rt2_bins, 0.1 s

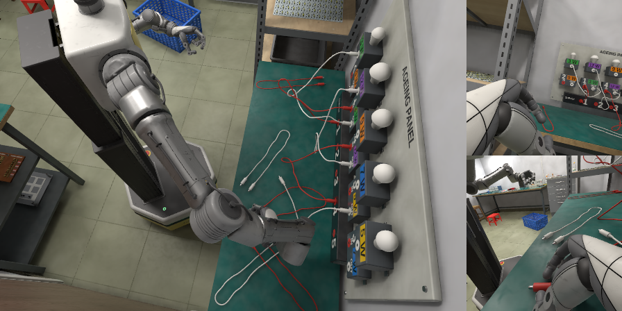R 270 -561 807, -59 33 -74, 49 87 0, 10, tips 17 32 122, 18 70 123, 7 47 80, -11 43 71. L 360 186 940, 17 -84 -52, -90 8 -42, 11, tips 17 -32 122, 18 -70 124, 7 -47 80, -11 -44 71. Base. Camera 142 -787 1868, 15 42 -90, 92 -38 -2

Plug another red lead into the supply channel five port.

0 128 128 127 128 128 128 229 128 128 128 128 128 128 128 128 128 128 128 128 128 128 128 128 128 128 228 128 128 128 128 128 128 128 128 128 128 128 128 128 128 128
